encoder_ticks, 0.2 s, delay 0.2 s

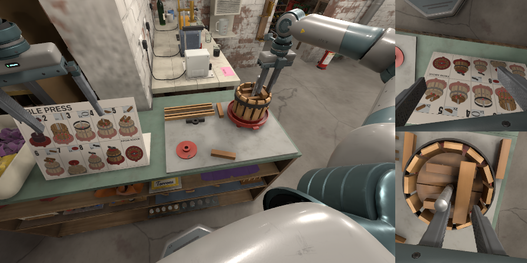R joints 114 77 -110 95 -84 93 35, 527 -577 204, 0 0 -100, -29 -96 0, 38. L joints 112 35 -88 111 -68 97 -103, 520 143 334, 0 0 -100, 0 100 0, 128. Torso joints 668. Base. Camera 125 -36 609, 58 -28 -76, -44 -90 0
3344,2919,798,3134,1089,3103,2445,38,3321,2451,1046,3308,1273,3153,876,128,668,0,0,2048

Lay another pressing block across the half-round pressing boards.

3350,2905,817,2986,1085,3141,2306,49,3320,2451,1045,3307,1273,3153,875,128,668,0,0,2048
